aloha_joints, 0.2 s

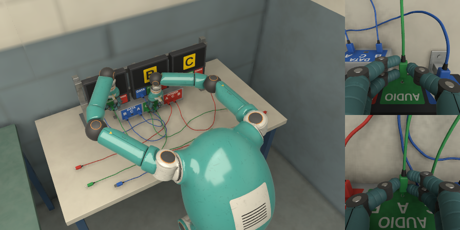R joints 119 28 -76 61 88 -87 -35, 615 32 867, 11 2 -99, -9 100 1, 8, tips 0 -11 145, 12 14 146, -12 13 146. L joints 121 70 -72 77 97 -97 -57, 613 279 989, 11 0 -99, 5 100 1, 7, tips 0 14 145, 12 -11 146, -12 -10 146. Torso joints 371. Base. Camera -580 544 2087, 63 -33 -70, -48 -88 -2
[2.108, 1.219, -1.264, 1.353, 1.697, -1.697, -0.995, 0.06, 0.000, 0.014, 0.145, 0.012, -0.011, 0.146, -0.012, -0.010, 0.146, 2.086, 0.480, -1.326, 1.069, 1.539, -1.516, -0.614, 0.06, 0.000, -0.011, 0.145, 0.012, 0.014, 0.146, -0.012, 0.013, 0.146, 0.371, 0.000, 0.000, 0.000]

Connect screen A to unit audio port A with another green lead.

[2.127, 1.207, -1.296, 1.324, 1.705, -1.683, -1.012, 0.00, 0.000, 0.000, 0.139, 0.012, 0.000, 0.141, -0.012, 0.000, 0.141, 2.088, 0.467, -1.325, 1.029, 1.538, -1.515, -0.640, 0.00, 0.000, 0.002, 0.139, 0.012, 0.004, 0.143, -0.012, 0.001, 0.142, 0.371, 0.000, 0.000, 0.000]
